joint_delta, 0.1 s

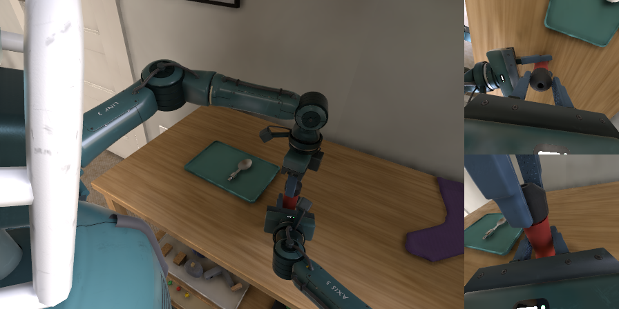R joints 70 32 -101 108 -17 -44 -85, 537 23 44, 79 56 -25, 58 -82 0, 35. L joints 104 9 -102 69 106 -85 165, 526 14 115, 0 0 -100, 96 30 0, 43. Torso joints 248. Base. Camera 91 -214 593, 54 55 -64, 73 -68 2

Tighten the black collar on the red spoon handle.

R500500500499499501500490 L500501500500500500500464 B500500500
